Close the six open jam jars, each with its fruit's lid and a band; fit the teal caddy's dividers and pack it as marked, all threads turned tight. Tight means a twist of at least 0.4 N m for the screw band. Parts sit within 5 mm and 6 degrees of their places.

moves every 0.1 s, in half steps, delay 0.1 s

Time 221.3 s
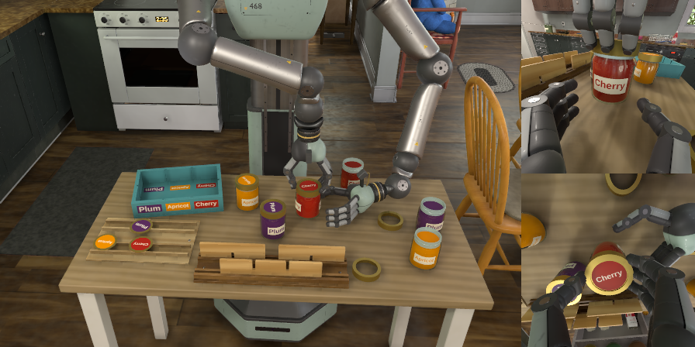C533 R531694529503600499600497493064t500460645i523534646m500542647r477536647e461596539 L546715529404513473473502596087t500552645i523448647m500448647r477448647e626632586

R460420498500526500500e469414480 L573466444485512439500t500499500r500503500
R434424494502542500500e447416485 L577464442486516435500t500491500i500506500m500507500r500507500
R414440493502552500500e430430492 L579464440486518433500t500502500i500501500m500501500r500501500
R404458493500558500500e422456500 L577464440488522433500i500499500
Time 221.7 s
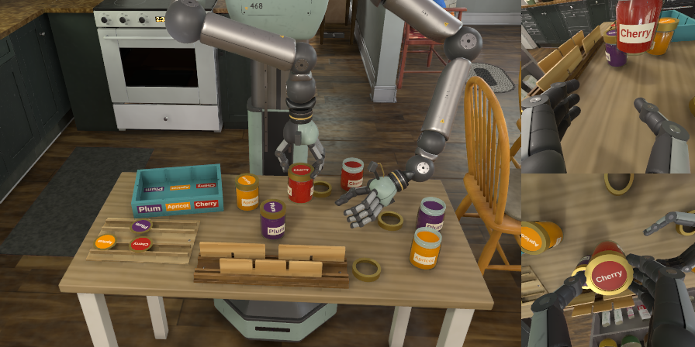C533 R523679528503600499597497474064t500460645i523534646m500542647r477536647e453579535 L562709517415548477485521597079t500548645i523451647m500450647r477451647e640610577

R404474493500562500500e415484507 L578464438492526435500t500506500
R404484489500564500500e413494513 L580464436494528436500
R406496489500562500500e425482516 L580466438497530438500e474452432
R406506489500562500500e429482518 L578466436499532438500
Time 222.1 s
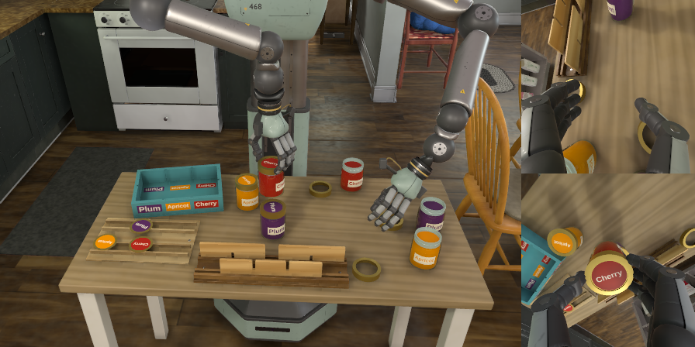C533 R503674526502600498575497434064t500460645i523534646m500542647r477536647e434573537 L580703504444581484515529595082t500550645i523451647m500451647r477451647e642594569

R410526491500560500500e435510520 L576466434503532438500
R418552491500554500500 L574468436507532440500
R432574494500542500500 L561470443507530448500
R454588497498528500500 L540480462508522464500
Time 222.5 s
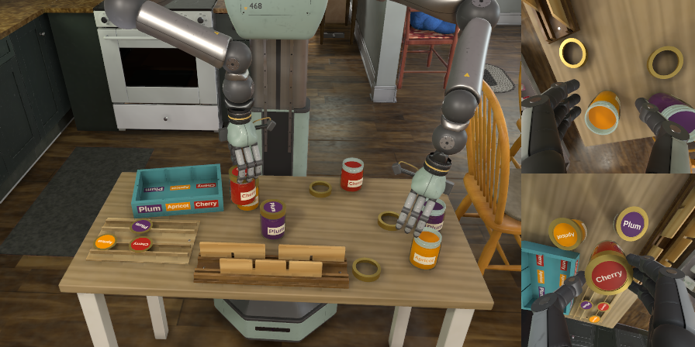C533 R484680523500600497539498408064t500460645i523534646m500542647r477536647e420575542 L598696490482598495547513587082t500551645i523451647m500451647r477451647e632585553

R476584501498516500500 L521488479505512478500
R492568502498508500500 L508496494
R498548502 L500498502
R500528504
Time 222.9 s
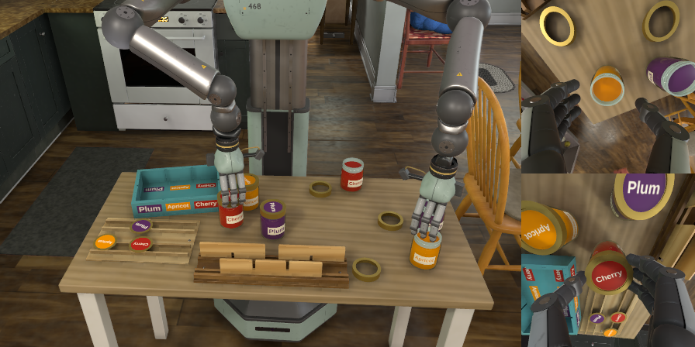C533 R477699522500600497525497403064t500460645i523534646m500542647r477536647e417587544 L605693484500600500557500582082t500551645i523451647m500451647r477451647e625583545

R500514502t500520497i500491499m500487499r500490499
Rt500501500i500500501m500500501r500499500
Rt500499500i500501500m500501500r500501500
R498498504t500499500
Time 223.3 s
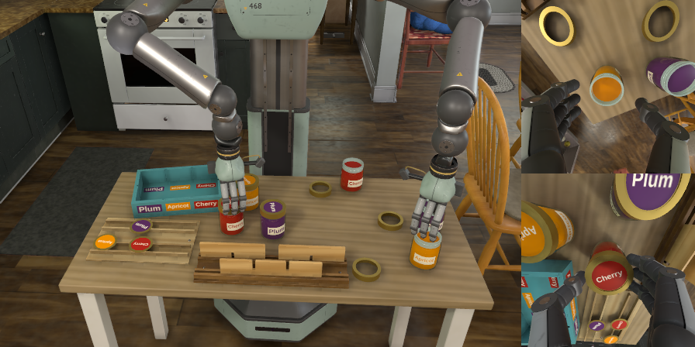C533 R477703522500600497524497403066t500459645i523535647m500543647r477537647e418590545 L605693484500600500557500582082t500551645i523451647m500451647r477451647e624583545

Rt500499500m500500499r500500499
Rt500499500i500500499r500501500
Rt500495500i500505500m500504500r500504500
Rt500491500i500513500m500508500r500511500
Rt500493500i500514500m500509500r500512499
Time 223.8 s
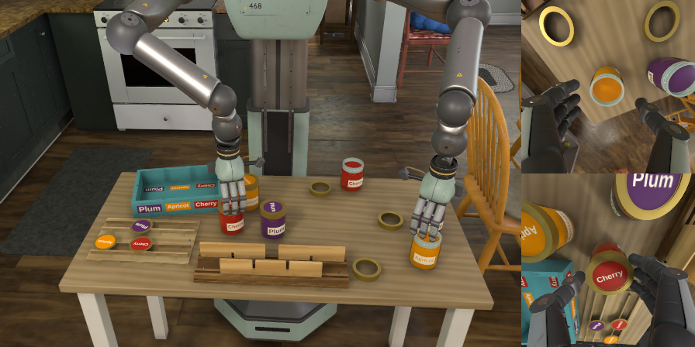C533 R477703522500600497525497403073t500456645i523539646m500546647r477541647e418590545 L605694484500600500557500582082t500551645i523451647m500451647r477451647e624583545

R498498504i500508500m500504500r500507500 L498496504
Ri500502500m500499500r500502500
Ri500499500r500499500
Rm500497500
Rm500497500
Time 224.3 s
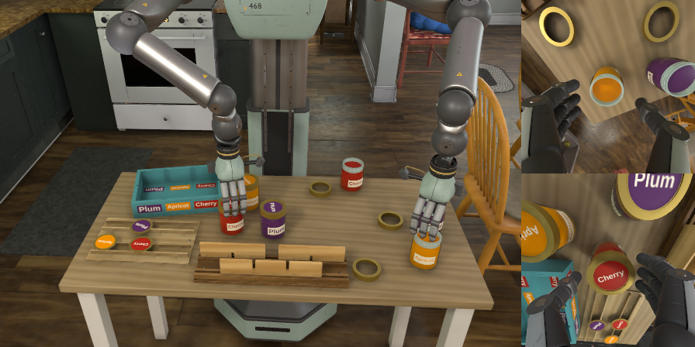C533 R477703522500600497525497403082t500450645i523549647m500550647r477549647e418590545 L605693484500600500557500582082t500551645i523451647m500451647r477451647e624583545

hold
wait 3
R498484502 L498508502
R494468502t500501500i500498500m500498500r500498500 L500520500
R478464497500502498500t500504500i500496500m500496500r500496500 L500534500
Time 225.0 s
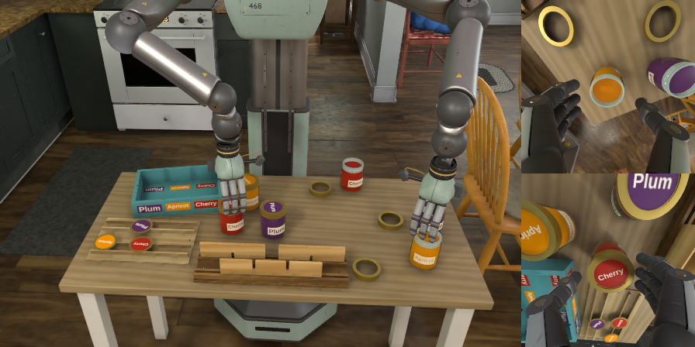C533 R477701522500600497525497403081t500450645i523549647m500548647r477549646e418590545 L605695484500600500557500582082t500551645i523451647m500451647r477451647e624583545

R458474494500504498500t500501500i500499500m500499500r500499500 L500540500t500497500i500502500m500501500r500502500
R429490488500506500500i500499500m500499500r500499500 L498534500t500493500i500505500m500505500r500505500
R407504483500508500500t500502500i500498500m500498500r500498500e446490529 L498520500t500490500i500509500m500508500r500508500
R395514480500510500500t500499500i500499500m500499500r500499500e444488533 L496508502t500490500i500511500m500511500r500510500
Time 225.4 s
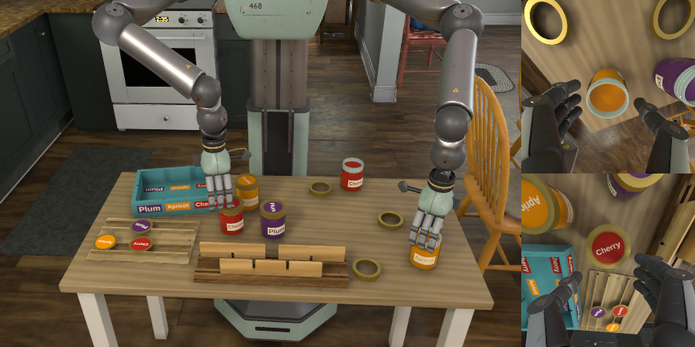C533 R466697520500600497521497402077t500452645i523546646m500546647r477546646e410586548 L605703484500600500557500582076t500547645i523453647m500453647r477453647e621588544

R395516480500512500500t500501500i500499500m500499500r500499500 L498500504i500512500m500511500r500511500
R397516480500512500500i500499500r500499500 Lt500494500i500512500m500512500r500512500
R397516480500510500500 Lt500502500i500512500m500512500r500512500
R397518480500510500500e466502530 Lt500495499i500502499m500503499r500502499
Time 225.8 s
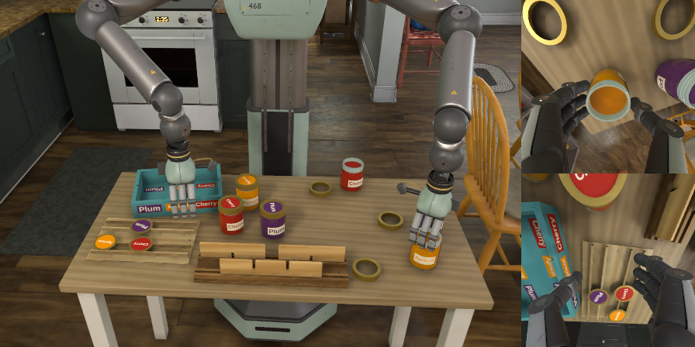C533 R443701515500600497513497401075t500452645i523545646m500545647r477545646e398585556 L605704484500600500557500582060t500540645i523467647m500462647r477466647e620589543

R397518480498510500500t500501500m500499500e473498525 Lt500479496i500506498m500509498r500506498
R399516480498510500500e479500521 L500492504t500465490i500511497m500515497r500511497
R399514480500510500500e485504517 L500482502t500463488i500514497m500520496r500515497
R397516480500510500500e491508510 L500470500t500463487i500517496m500525495r500519496
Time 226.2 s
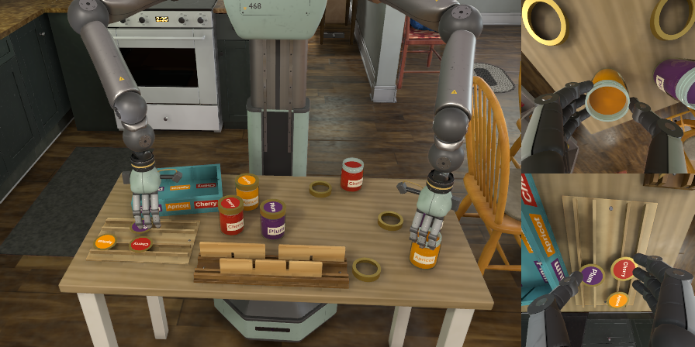C533 R420705511500600497505497400074t500453645i523545646m500545647r477545646e391584562 L605703484500600500557500582057t500537645i523470646m500462647r477468646e620589544

R397516480498510500500i500499500r500499500 L500462502i500518495m500526494r500520495
R397516480498510500500 L498462502
R407514481500510500500t500501500 L500472504
R431510488500506500500 L498486502
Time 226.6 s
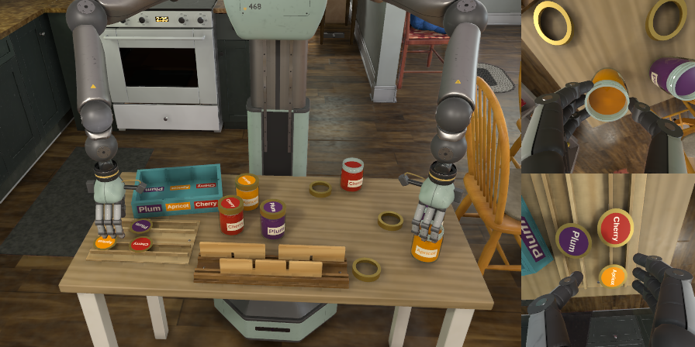C533 R398709506500600497498497400074t500453645i523544646m500545647r477544646e389586565 L605697484500600500557500582057t500536644i523471646m500462647r477468646e623585545

R456506492498504500500
R478502497
hold
hold
